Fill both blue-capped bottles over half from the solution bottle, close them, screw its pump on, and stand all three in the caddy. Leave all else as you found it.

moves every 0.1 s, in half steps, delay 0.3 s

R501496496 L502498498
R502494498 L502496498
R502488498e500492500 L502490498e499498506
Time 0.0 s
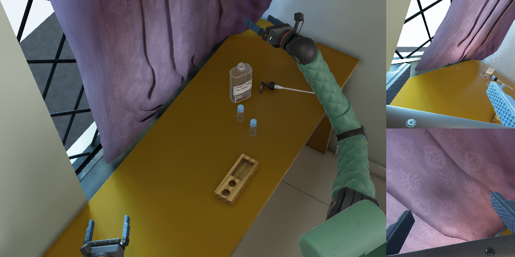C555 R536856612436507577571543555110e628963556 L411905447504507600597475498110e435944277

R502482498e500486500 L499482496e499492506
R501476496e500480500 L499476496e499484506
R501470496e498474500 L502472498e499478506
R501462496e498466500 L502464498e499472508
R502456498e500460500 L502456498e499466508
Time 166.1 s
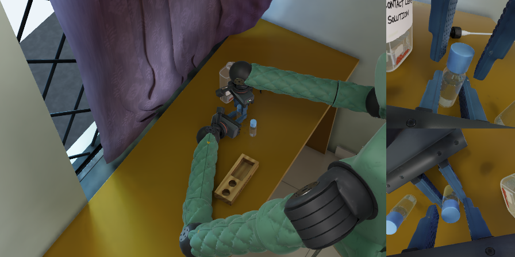C555 R521948583500600500447500585036e643899549 L523958585562531572576500435024e482904425

R500494500500384500500
R500496498500384500500
R500496498500384500500e490454540
R502498498500386498500
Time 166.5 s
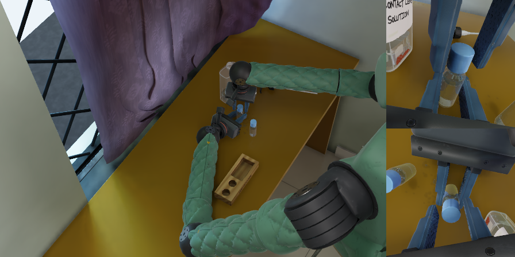C555 R521948583500600501402500519036e645889559 L523958585562531572576500435024e482904425

R502496500498386498500
R502496498498386500500
R502496500500384500500e486458530
R502496498500384500500
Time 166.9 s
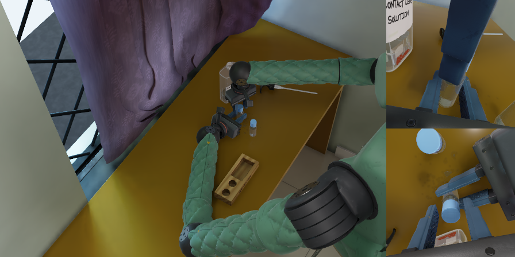C555 R521948583500600501420501439036e646880567 L523958585562531572576500435024e482904425

R500496498500384500500
R500496498500386500500
R500496498500384500500e479460523
R500496498500386498500
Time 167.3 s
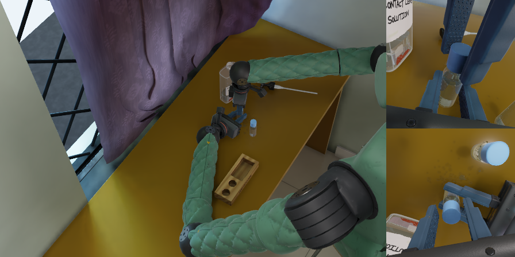C555 R521948583500600501491501400036e646871574 L523958585562531572576500435024e482904425

R502496500500384500500
R502496498500384500500
R502496498500386500500
R500496498500386500500e476466516
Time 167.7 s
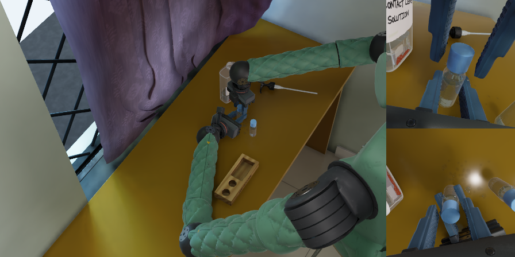C555 R521948583500600500567500426036e644863579 L523958585562531572576500435024e482904425

R500498498500384500500
R500496498500384500500
R499496496500386500500
R502496498500384500500
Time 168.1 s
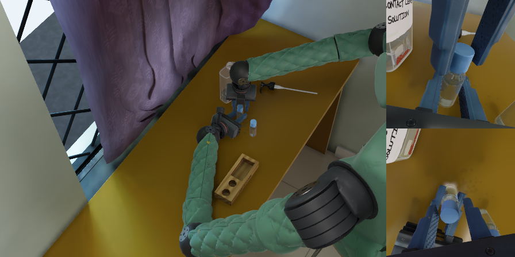C555 R521948583500600500600500500036e643856582 L523958585562531572576500435024e482904424

R500496498500384500500e475472510
R500498498500410500500
R500496500502454500500
hold
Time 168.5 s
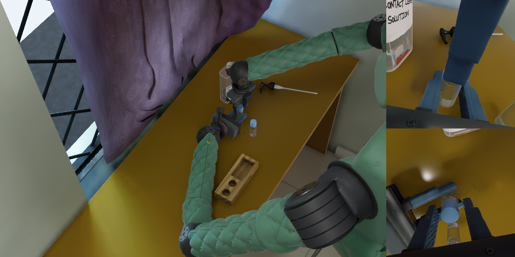C555 R521948583500600500575500566036e640850585 L523958585562531572576500435024e482904424

hold
R502496498500500500464
hold
hold
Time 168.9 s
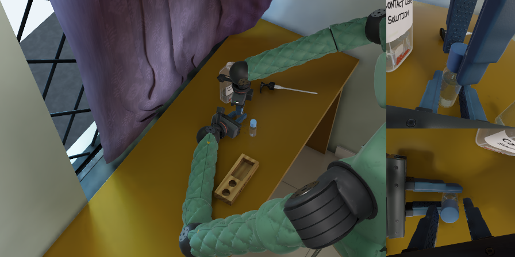C555 R521948583500600501532499595036e639846586 L523958585562531572576500435024e482904424

hold
R500498500500502500500
hold
R500498500500526500500
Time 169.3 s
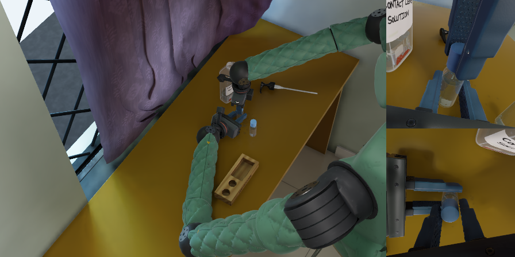C555 R521948583500600501531499595023e639846586 L523958585562531572576500435024e482904425

R500498498500568500500
R500498498500602500500
R500498498500616502500
R502498500500616502500e500530486
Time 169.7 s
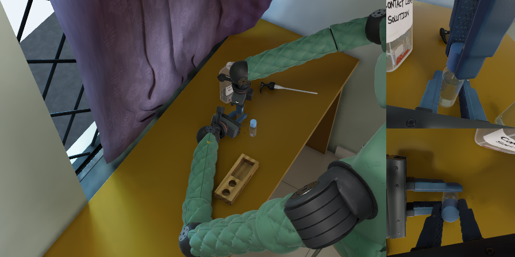C555 R521948583500600500538500592022e639847586 L523958585562531572576500435024e481904425

R502498500500614500500
R500498500500614500500
R500498498500616500500
R500498498502616500500
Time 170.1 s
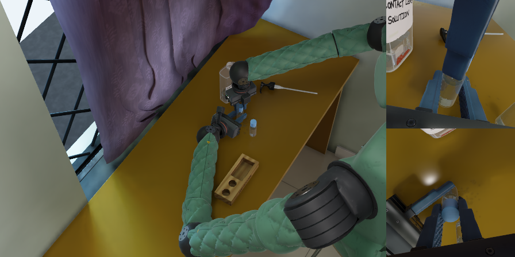C555 R521948583500600500592500540022e641853584 L523958586562531572576500435024e481904425

R502498500500614500500
R502498500500614500500e497534480
R502498500500614500500
R502498498502616500500
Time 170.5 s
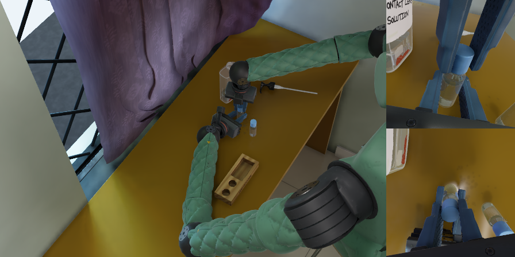C555 R521948583500600500591500459022e643860580 L523958586562531572576500435024e482904425

R502498498502616500500
R502498498500616500500
R502498498500616500500e492538473
R502498498500614500500
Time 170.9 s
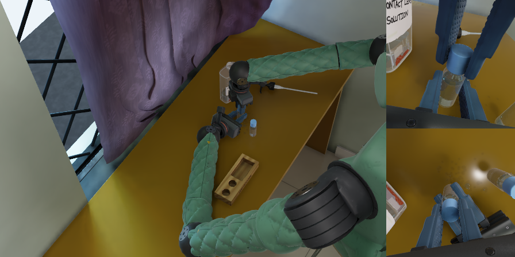C555 R521948583500600500531500405022e645867576 L524958586562531572576500434024e482904425

R502498498500614500500
R502498498500616500500
R502498498500616500500e487542466
R500496498500616500500
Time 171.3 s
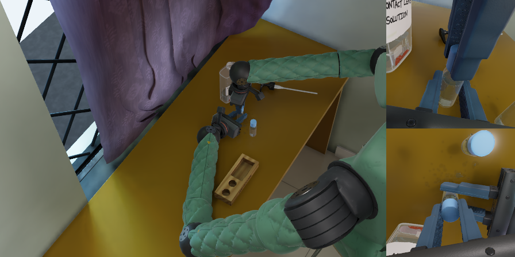C555 R521948583500600500451500413022e646875571 L524958585562531572576500434024e482904425

R499496496500614500500
R499498496500614500500e482542458
R501498496500616500500
R502496498500616500500
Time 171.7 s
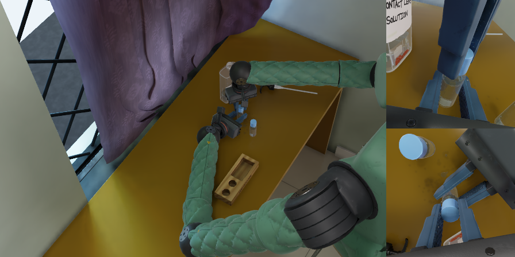C555 R521949583500600500402500479022e646885563 L523958585562531572576500434024e482904425

R500496498500616500500e474544449
R500496498500596500500
R500498498500554500500
hold
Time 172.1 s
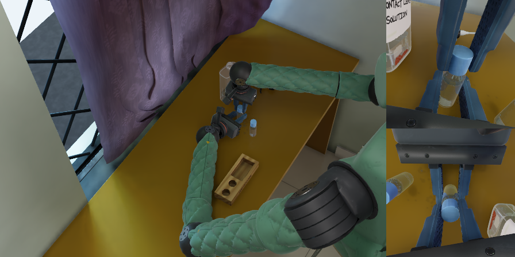C555 R521949583500600500417500555022e645894554 L523958585564531571574500433024e482904425

hold
R500498498500508500526
hold
hold
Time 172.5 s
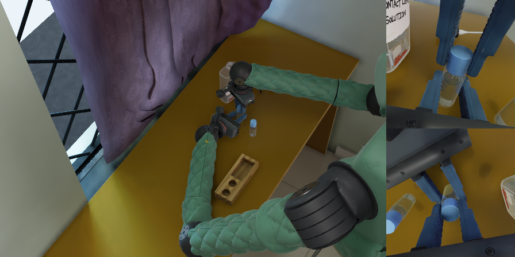C555 R521949583500600500445500583022e643898549 L523958585565531570573500432024e482904426

hold
R502494498
R502478500502506500500
R504458499502510500500 L502498498500500500534
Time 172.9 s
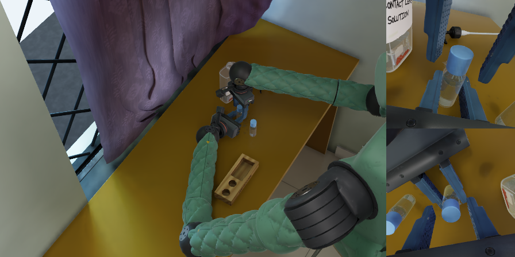C555 R521949583500600500447500585048e643899549 L523958585562531572575500434024e482904425

R514434502502516498500e494488515
R531424508499524496500
R553436516499530494500
R572460522501534494500
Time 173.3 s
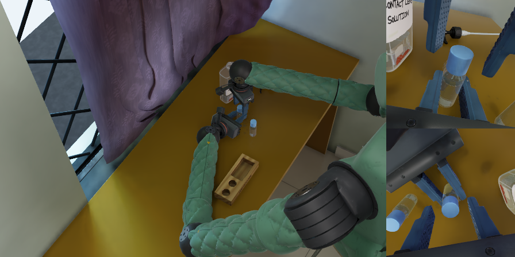C555 R521945583500600501450499587048e643899549 L523958585562531572576500435024e482904425

R579484531501536492500
R577494539501536492522e535498503 L499494496
R566504553501536494500e525494508 L490482487
R555512569501536494500e512490510 L476468475500500500532
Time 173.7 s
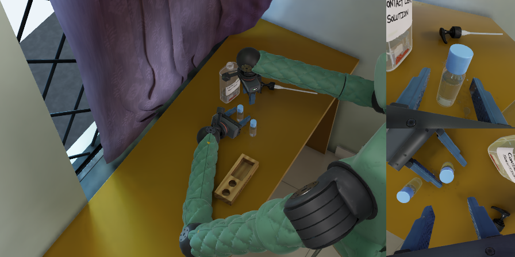C555 R531933586504600501469501595048e649898550 L523958585562531572576500435058e482904424

R542522583501534494500 L460448461
R529526589501532494500 L450432461502502500500
R524528594501532494500 L444418492504504497500
R518526584501528494500 L448416534505506495500
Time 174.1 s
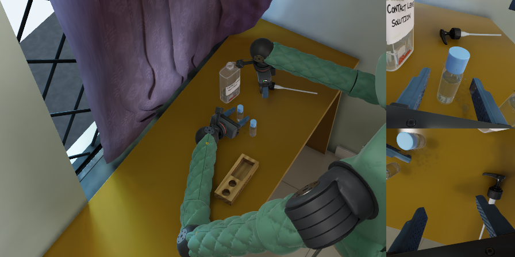C555 R545934598508600499495501600070e657898551 L521955583562531572576500435058e479903421

R516520568501522496500 L452416560507508495500
R511512547504514497500 L455418565507508493500
R507504521 L459420563505508493500
R503498504502502500500 L460422558505506495500
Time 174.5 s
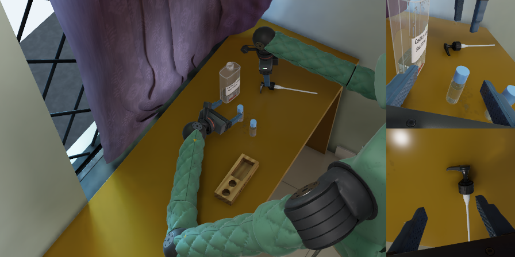C555 R550940616512599497518501598070e653895553 L510941582564529571574500433090e470897419

L466438543506504497500
R499496496 L478456530504502497500
L488474514
hold
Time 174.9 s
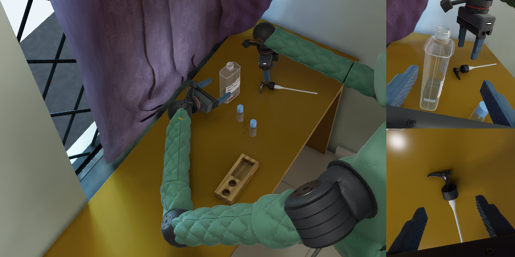C555 R552942623514599497524500597070e651894555 L501925595569523569570500429090e469891432

hold
hold
R506512497499500494500e479490509 L511508506
R509532495496502486500e469490509 L523522519
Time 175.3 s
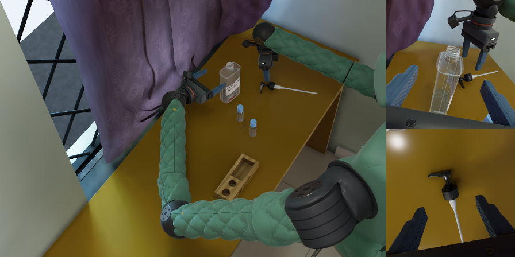C555 R552942623513599497524500597070e651894555 L498919600570521568570500428090e469889436

R515556492493502479500e453492507 L539540535
R517568491492502473500 L549550543
R517564491495500477500 L549544543500498500500
R513550492498500486500 L542532538
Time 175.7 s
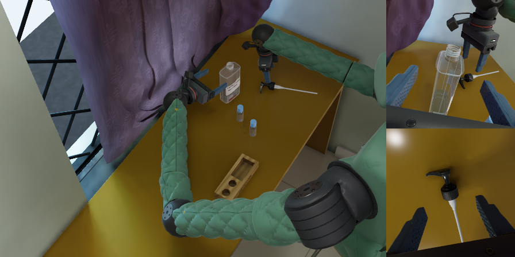C555 R553945623518598496525500597070e650893555 L500921601570521568570500428090e471890439

R509536495 L539522533
R505528495 L539516531
R503516495 L533510530
L526508525
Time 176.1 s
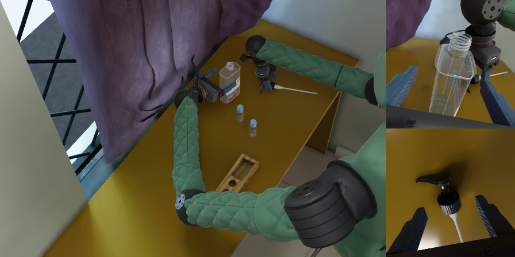C555 R556959622533594491526500597070e643893555 L509931611570521569570500429090e481893449

L514504512
hold
hold
R499496496500500500460 L497494496500500500460
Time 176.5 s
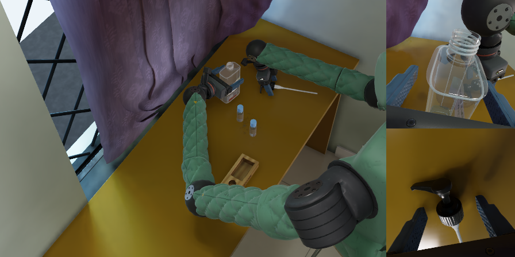C555 R557964621533594491526500597070e642894553 L516935617570521569570500429090e487893456

R500496498500500500460 L500496498500500500460
R500496498500500500460 L500496498500500500460
R500496498500500500460 L500496498500500500460
R500496498500500500465 L499496496500500500460
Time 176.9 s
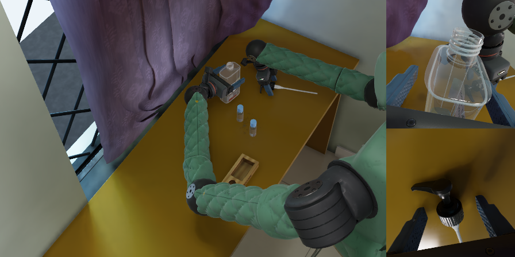C555 R557964621533594491525500597070e642894553 L517935618570521569570500429090e488893456

L499496496500500500490
R499496496 L499496496500500500490
L500496498500500500490
hold
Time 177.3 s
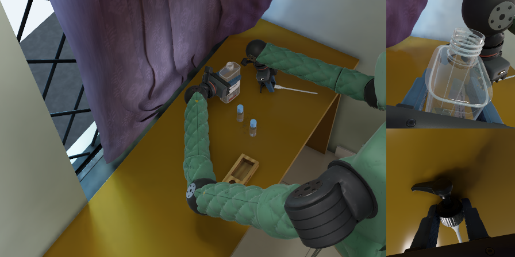C555 R557964621533594491525500597032e642894553 L517935618570521569570500429050e488893457

hold
hold
hold
R500476498
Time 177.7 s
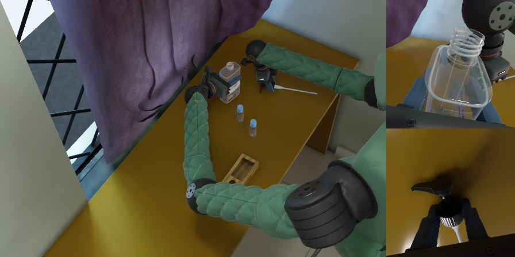C555 R557964621533594491525500597031e642894553 L517935618570521569570500429050e488893457

R500452498
R498422498501500506500e505482518
R493404495500498512500e515482520 L499496496
R488388498501496520500e521484517
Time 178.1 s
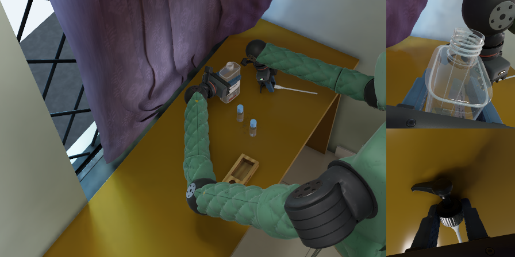C555 R556963621533594491525500597031e642894554 L517935618570521569570500429050e488893457

R483390496502494526500e518492512
R479388497501494532500e519494507
R477392495501492536500e517496506
R475394496502492538500e512496502
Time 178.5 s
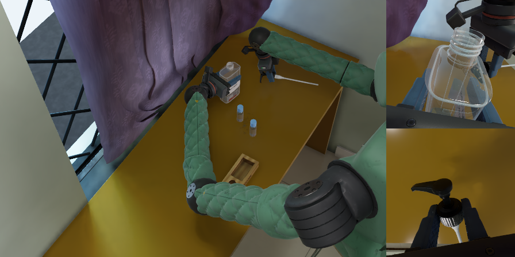C555 R555945621525597493524501597031e649892556 L517935618570521569570500429050e488893457

R475398496502492538500e508496503
R473400494502492538500
R471406492502492538500
R467412493502492538500
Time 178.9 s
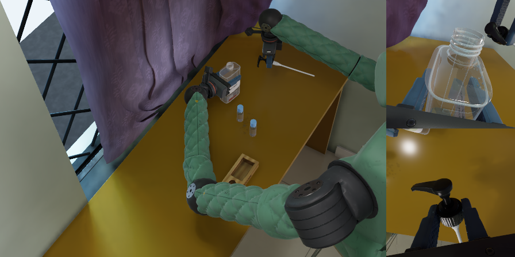C555 R551922621501600495517505598031e655892557 L517935618570521569570500429050e488893457

R462418491502492538500
R460424492502492538500
R458428490502494538500e481508493
R456436490501494536500
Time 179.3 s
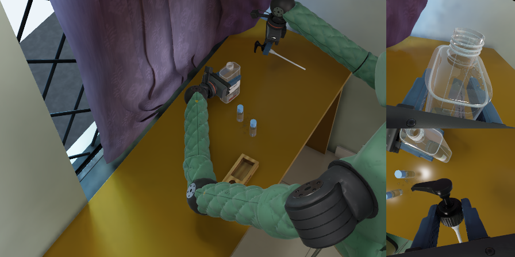C555 R545903620474596495510508599031e658893555 L517935618570521569570500429050e488893457

R454440489504492538500
R452444489504492538500
R452448489502492538500
R450452487502492538500
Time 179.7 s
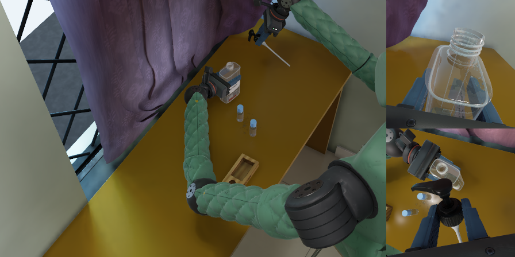C555 R536889619450586494503509600031e655896553 L517935618570521569570500429050e488893457

R448452487502492540500
R447452485504492538500
R449452485504492538500
R452454487501494536500
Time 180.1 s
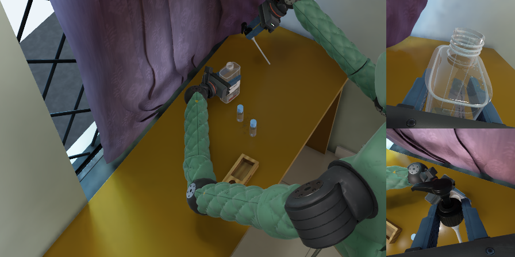C555 R526878617429569491494507600031e650900548 L517935618570521569570500429050e488893457

R454456487501494536500
R464464489502494530500
R477476493503496520500
R487484496
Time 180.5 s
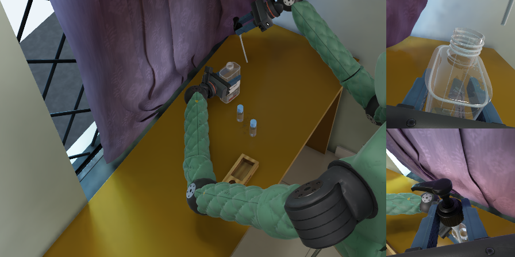C555 R516869614413548487487503599031e642904542 L517935618570521569570500429050e488893457

R495492497501500504500
hold
hold
hold
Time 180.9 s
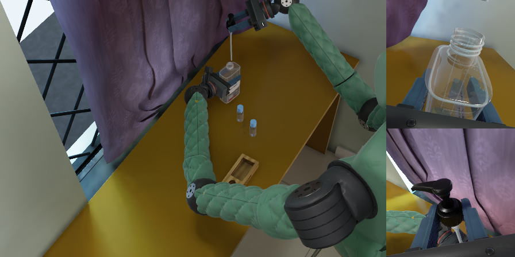C555 R510864613407535485484500599031e636905539 L517935618570521569570500429050e488893457

hold
R499496494
hold
hold
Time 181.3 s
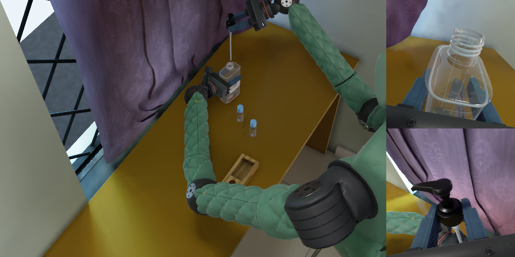C555 R510864613407534485484500599031e636906539 L517935618570521569570500429050e488893457

hold
R499512496
R497526496
R497538496
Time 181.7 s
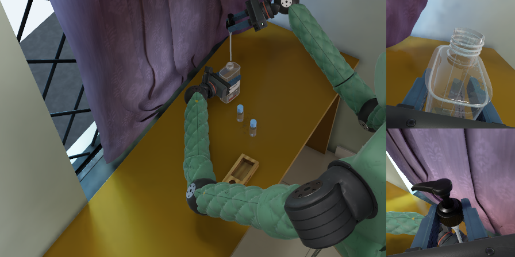C555 R510864613407534485484500599031e636906538 L517935618570521569570500429050e488893457

R500542498
R500550498
R499556496
R499574496
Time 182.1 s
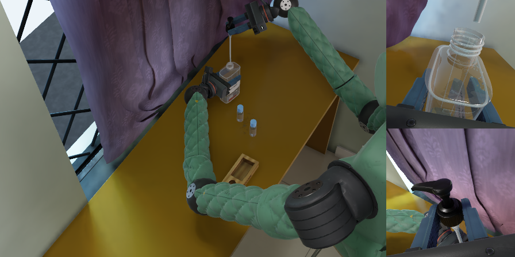C555 R510869613407534485484500599031e636907537 L517935618570521569570500429050e488893457

R501588496
R501592496
R499588496
R500568498
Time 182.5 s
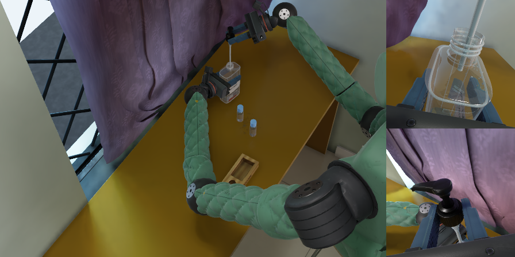C555 R510882613407534485484500599031e638910532 L517935618570521569570500429050e488893457

R500544498
R502520498
hold
hold
